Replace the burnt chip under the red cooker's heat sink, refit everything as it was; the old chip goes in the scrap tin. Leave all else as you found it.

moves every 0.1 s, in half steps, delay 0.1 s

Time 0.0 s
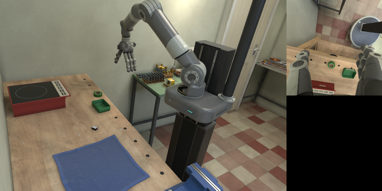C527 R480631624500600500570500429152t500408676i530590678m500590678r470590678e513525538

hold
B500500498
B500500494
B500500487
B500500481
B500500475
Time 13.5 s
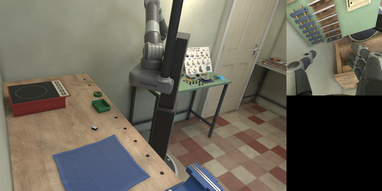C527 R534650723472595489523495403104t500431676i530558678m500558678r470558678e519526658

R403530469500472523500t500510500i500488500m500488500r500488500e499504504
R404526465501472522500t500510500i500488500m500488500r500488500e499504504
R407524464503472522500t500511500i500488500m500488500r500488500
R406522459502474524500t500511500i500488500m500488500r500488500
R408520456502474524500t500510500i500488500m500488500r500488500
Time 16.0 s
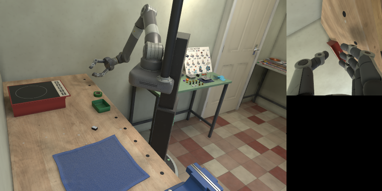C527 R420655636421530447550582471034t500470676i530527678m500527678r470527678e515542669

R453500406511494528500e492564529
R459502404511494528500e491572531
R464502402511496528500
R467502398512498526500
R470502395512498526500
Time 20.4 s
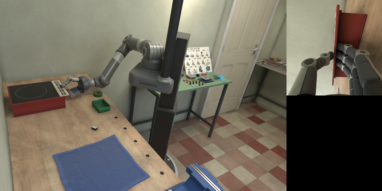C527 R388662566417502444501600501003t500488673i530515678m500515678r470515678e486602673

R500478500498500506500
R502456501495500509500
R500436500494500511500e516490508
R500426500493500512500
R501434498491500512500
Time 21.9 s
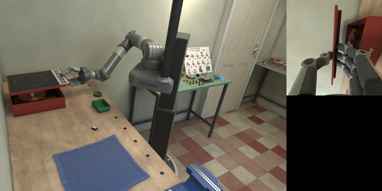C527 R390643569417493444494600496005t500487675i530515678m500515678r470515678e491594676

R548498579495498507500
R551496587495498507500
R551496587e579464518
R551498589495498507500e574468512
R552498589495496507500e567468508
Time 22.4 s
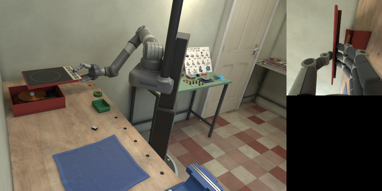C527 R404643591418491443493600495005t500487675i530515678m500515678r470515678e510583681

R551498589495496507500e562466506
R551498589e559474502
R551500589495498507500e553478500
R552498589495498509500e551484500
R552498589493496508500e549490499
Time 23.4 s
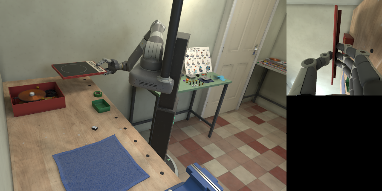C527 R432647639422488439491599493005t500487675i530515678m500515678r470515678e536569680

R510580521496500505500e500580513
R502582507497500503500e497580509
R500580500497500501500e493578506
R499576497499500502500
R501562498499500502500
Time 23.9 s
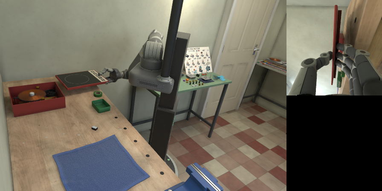C527 R434669643422489438491599493005t500487675i530515678m500515678r470515678e535588683

R500542500500500500500
R500528500500502500500
R501524498
R500514500499500502500
hold
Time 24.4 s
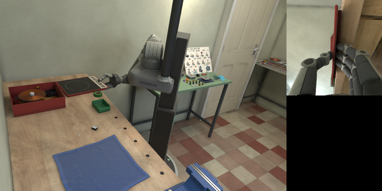C527 R434680643422492438493600495005t500487675i530515678m500515678r470515678e533597683

hold
R501500498497500503500
R500500500500500500500t500524487i500488496m500483493r500488496
Rt500514494i500499501m500495499r500499501
Rt500484508i500535508m500525507r500535508
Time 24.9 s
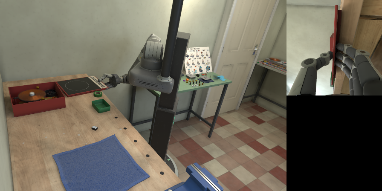C527 R434680643422493438494600496004t500487674i530515678m500515678r470515678e532596683

Rt500448510i500580498m500547507r500580498
Rt500427503i500595484m500569500r500595484
Rt500440498m500553495r500569479
Rt500463493i500533484m500533493r500533484
Rt500480493i500516489m500514495r500516489
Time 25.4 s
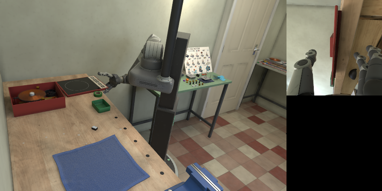C527 R434680643422492438494600496135t500423682i530608668m500581681r470609668e532597683

Rt500487495i500511492m500506498r500513490
R504500501t500496496i500510492m500498499r500510492
R519500513t500508498m500489500
R537500528m500488500
R548496537t500510499m500489499
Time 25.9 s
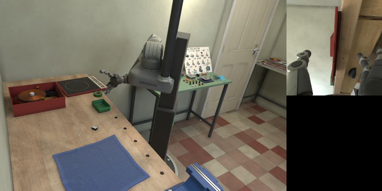C527 R436680644422492438494600495149t500413677i530624658m500585679r470624658e533597683

R548486537t500508499m500490499
R532458524t500507500m500489500e530462500
R510428508499496497500t500506500m500488500e516430497
R492412486496488488500t500507500m500487500
R479408471493478478500t500507500m500488500
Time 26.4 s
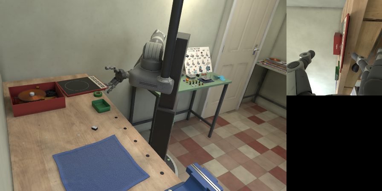C527 R445669651423494437496600495115t500426676i530625657m500565678r470625657e540587682

R473416463493472472500t500508499m500488500
R473428458495470468500t500508499m500488500
R471448457495470466500t500509500m500488496
R470464459496472464500t500509500m500488490
R471472462498472465500t500510500m500487484
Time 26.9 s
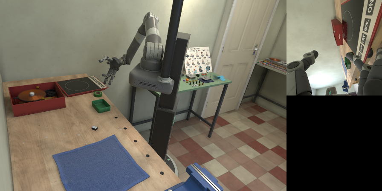C527 R438650640442511419528596493085t500437676i530625657m500546676r470625657e521556676

R473474463502474465500t500510500m500495493
R471476464505476463500t500510500m500497493
R471480464507476464500t500511494m500499497
R471490464510478466500t500512489
R468500465513480464500t500512485
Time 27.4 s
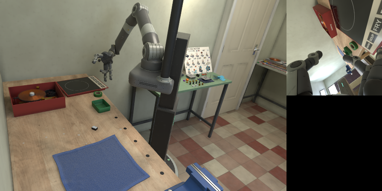C527 R431644629470530409560580506060t500452674i530625657m500535662r470625657e499541664

R468510465515482465500t500509494i500499501m500496498r500499501
R464516464517482466500t500508502i500494505m500487495r500494505
R462518463521484465500t500498503i500501500m500501500r500500499e435490451
R461516462525488467500t500499495r500501499e437488445
R459514460526490469500t500498494
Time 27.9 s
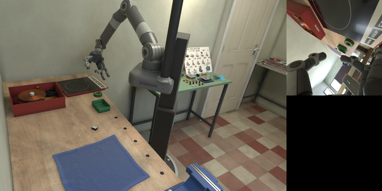C527 R422648619498550414581552529043t500463666i530622659m500530660r470622659e480537651

R456514458529490472500
R451510454532492476500t500499498
R448506451534494476500
R445502446535496479500
R441500440538496482500
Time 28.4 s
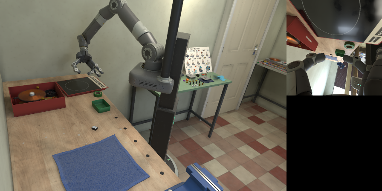C527 R411651609519569430587522544050t500462660i530625657m500535661r470624657e463534631

R438496430539498487500
R435492423539502491500
R435488416539504497500
R437484411538506501500
R440488408537506505500e491492409
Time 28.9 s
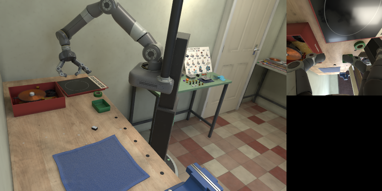C527 R392650587528588461588492546050t500462660i530625657m500535661r470624657e453532604

R446496404533508508500
R451502401527510512500
R456500399524508515500
R461498398522508516500
R466494396519510518500
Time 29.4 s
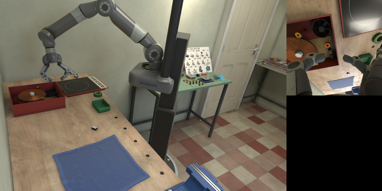C527 R377649560517598486592489536050t500462660i530625657m500535661r470624657e451532579

R473492394517510519500
R478492396512510519500
R483510406510510519500
R488528423507508515500e505518451
R493540455504504508500e496522471
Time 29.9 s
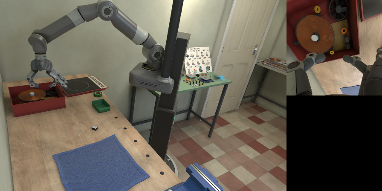C527 R370650533500600498596500526050t500462660i530625657m500535661r470624657e454533558

R496540488e494520481
R499526502
hold
hold
hold
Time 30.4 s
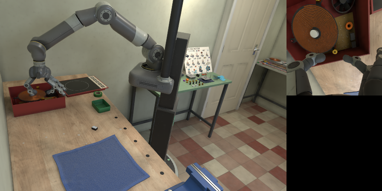C527 R370656529498600499597502525050t500462660i530625657m500535661r470624657e453538553

hold
hold
R501502503
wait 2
R500500500
hold
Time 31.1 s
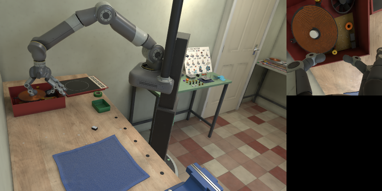C527 R370657530498600499597502525050t500462660i530625657m500535661r470624657e453537553

hold
Rt500512504i500502499m500492504r500502498
Rt500516505
Rt500517504m500492504
Rt500519501m500492503
Rt500514500m500492503
Rt500509500m500492503
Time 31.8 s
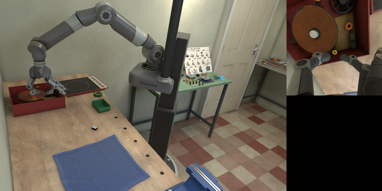C527 R370657530498600499597502525025t500479664i530625657m500527666r470626655e453537553

Rt500504501m500492503
Rt500501501m500492502
Rt500500501m500493502
Rt500499502m500497503
Rt500499502m500500503
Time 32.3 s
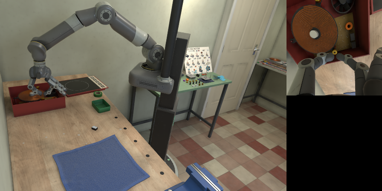C527 R370657530498600499597502525005t500487666i530625657m500515671r470626655e453537553

Rt500498503m500503504
Rt500496504m500504504
Rt500495505m500504504
Rt500494506m500503503
Rt500494504
hold
Rt500498501i500503497
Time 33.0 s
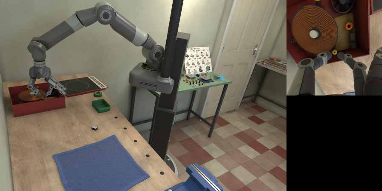C527 R370657530498600499597502525019t500479675i530625657m500521678r470626655e453537553

R500504500500514500500e505504481
R500508500501532498500e511514459
R501510498501542498500i500503497e512520449
R503510499501548498500e514524443
R500510500501540498500i500503497e514528445
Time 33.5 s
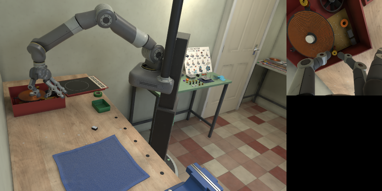C527 R370659529499600499600501500020t500477676i530626656m500521678r470626655e455540546

R500516500503522499500e509528458
R500516500502510501500e503520475
R500508500e502508490
Re499504497
hold
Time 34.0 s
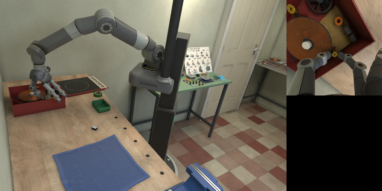C527 R370661529499600500599501484020t500478676i530628654m500521678r470626655e457545537

Rt500499501
Rt500509499m500491497
Rt500511497
Rm500491497
Rm500491497
Rt500506498
R502502501
hold
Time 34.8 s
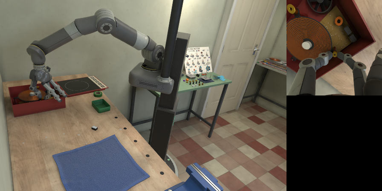C527 R370661529499600500599501484013t500483675i530628654m500519678r470626655e457546537

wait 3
R500504500500474500500e500506494
R502506501501446498500
R502508501501420498500
R502508501498400499500
R503506499498392499500
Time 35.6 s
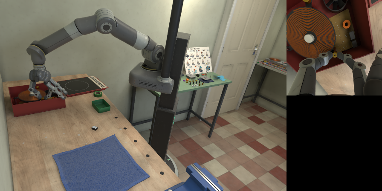C527 R370661530499600501598500521012t500483675i530628654m500518677r470626655e456545538

R503506499501390498500
R502506501501390498500
R502506501501392498500
R504506501500392500500
R503506503500390500500
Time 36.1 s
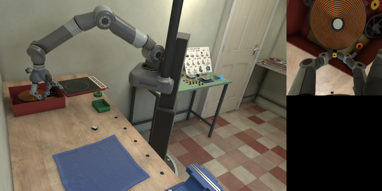C527 R370662529500600500532500595012t500483675i530628654m500518677r470626655e453542547

R503506503501390498500
R501506504501390498500
R501506504500392500500
R501506504500392500500
R501506504500390500500
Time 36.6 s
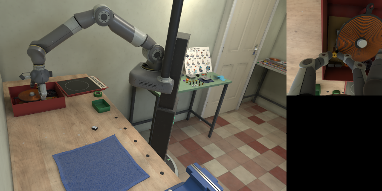C527 R370661529500600500442500581012t500483675i530628654m500518677r470626655e450541556

R501506504500390500500
R498506506500392500500
R498506506501392498500
R499506504500390500500
R497506503500390500500
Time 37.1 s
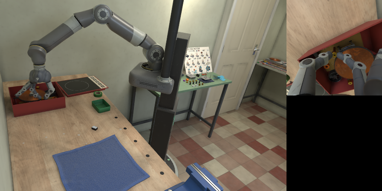C527 R370661529500600500402500481012t500483675i530628654m500518677r470626655e447541565

R497506503500392500500
R497506503500396500500
R497506503500396500500
R497506503500396500500
R496506501499396502500
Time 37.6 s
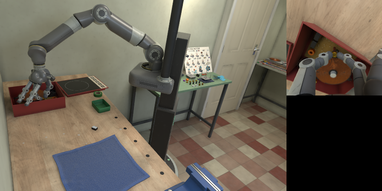C527 R370661529501600500456500410012t500483675i530628654m500518677r470626655e444543572

R496506501499396502500
R497506501500396500500
R496508499500396500500
R498508499500396500500
R498508499500394500500e487520529
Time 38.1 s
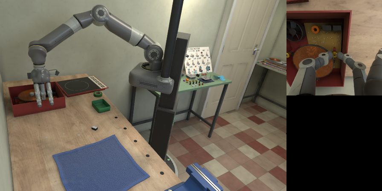C527 R370661530500600500559500419012t500483675i530628654m500518677r470626655e442545578

R501508498500394500500e480536550
R501508498500394500500e475552568
R501508498499402497500e478552554
R501508498499422497500e488532527
R501508498500450500500e496514511
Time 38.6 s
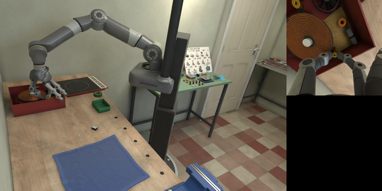C527 R370661530500600500600500504012t500483675i530628654m500518677r470626655e437554591

R503508499500476500500
hold
hold
Rt500495500m500503500
Rt500493500m500504500
Rt500493499m500505500
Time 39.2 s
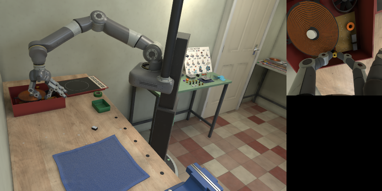C527 R370661529499600500596501527012t500483675i530628654m500518677r470626655e437556592

Rt500492500m500503500
Rt500492501m500499500
Rt500493503
Rt500497504
Rt500502503
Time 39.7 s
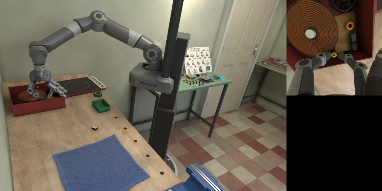C527 R370662529499600500596501527020t500477673i530628654m500521677r470626655e437556592

Rt500504502
Rt500504502
Rt500504501
Rt500502501
R501508503501504498500t500501500
R503502503501526498500t500498499
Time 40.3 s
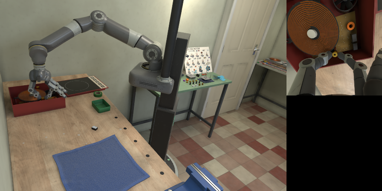C527 R370661529499600500596501527016t500481676i530628654m500521677r470626655e437555592

R503498503501552498500t500496498m500499500
R501498503501580498500t500495498e510472467
R500498500501598498500t500495498e520452439
R499496497500604500500t500499500e525450426
R498496499500604500500t500500501e525462439
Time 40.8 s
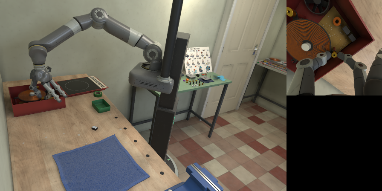C527 R370661530500600500598500480019t500478674i530628654m500520677r470626655e439549585

R499496502500602500500t500501502m500501501
R499498502500602500500
R501500503500602500500
R500498500500602500500
R500500500500602500500
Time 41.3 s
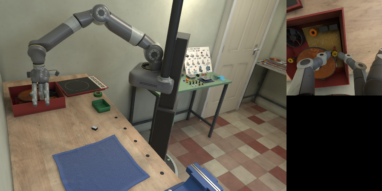C527 R370661529500600500527500404021t500477675i530628654m500521678r470626655e444543574

R502500501500602500500
R502500501500604500500
R500498500500606500500
R500498500500606500500
R500500500500606500500
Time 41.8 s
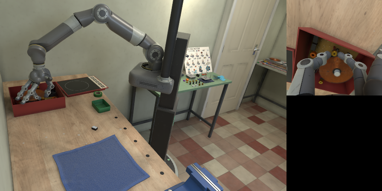C527 R370660529500600500433500426021t500477676i530628654m500521678r470626655e446541567

R502500501500608500500
R502500501500608500500
R500500500500606500500
R500500500500606500500
R500498500500608500500
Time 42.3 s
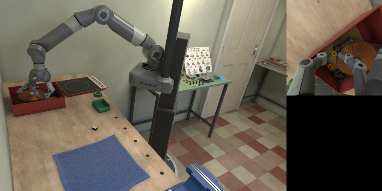C527 R370660529500600500402500521021t500477676i530628654m500521678r470626655e449540559

R500498500500608500500
R500500500500606500500
R500500500502606501500
R500500500502608501500
R502500501500608500500
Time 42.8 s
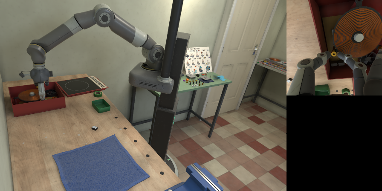C527 R370660530500600500469500595021t500477676i530628654m500521678r470626655e453541550

R502500501500606500500
R500498500500606500500
R498498499500608500500
R500500500500608500500
R500500500502608501500
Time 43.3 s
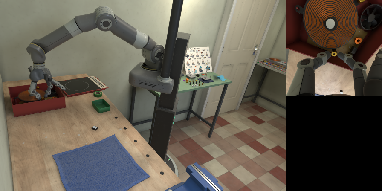C527 R370660529500600500566500575021t500477676i530628654m500521678r470626655e456543540

R500500500502606501500
R500504500500594500500
R500510500500574500500
R501510503500546500500
hold
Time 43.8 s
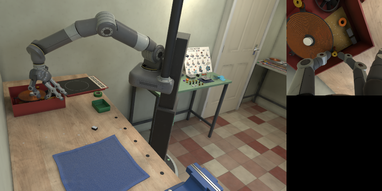C527 R370661529500600500600500492021t500477676i530628654m500521678r470626655e459549531

R501502503500502500500t500500501
R500502500
hold
Rt500504500m500491497
Rt500512497
Rm500491497
